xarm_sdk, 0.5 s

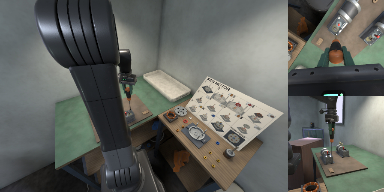R 447 -119 1098, 0 0 -100, 55 83 0, 31. Camera -91 -29 1528, 71 -26 -66, -35 -94 0
arm.set_servo_cartesian([447.2, -118.9, 1098.3, 180.0, 0.1, 146.4])
arm.set_gripper_position(240)

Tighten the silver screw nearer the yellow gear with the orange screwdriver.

arm.set_servo_cartesian([446.0, -120.7, 1096.0, 179.9, -0.1, 78.9])
arm.set_gripper_position(1)
